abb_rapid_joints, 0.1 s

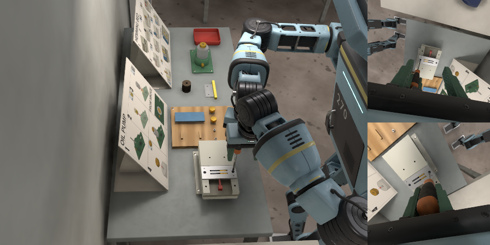R joints 104 9 -86 91 91 -95 12, 428 22 228, 0 0 -100, -94 35 0, 29. L joints 116 38 -82 99 -74 100 154, 453 164 346, 0 -9 -100, 100 0 0, 60. Torso joints 496. Base. Camera 667 791 1193, -5 -66 -75, -100 5 3
T_ROB_R: MoveAbsJ [104.1,9.3,-85.9,91.3,91.4,-94.5,12.3], vmax, fine, tool0;
T_ROB_R: g_MoveTo 28.8;
T_ROB_L: MoveAbsJ [115.9,38.3,-81.6,99.1,-74.3,99.6,154.1], vmax, fine, tool0;
T_ROB_L: g_MoveTo 60.3;
Set_torso [496.1];
Set_base [0.0,0.0,0.0];

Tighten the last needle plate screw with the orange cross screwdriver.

T_ROB_R: MoveAbsJ [104.1,9.2,-85.8,90.8,91.3,-94.6,-16.6], vmax, fine, tool0;
T_ROB_R: g_MoveTo 0.0;
Set_base [0.0,-0.1,0.0];
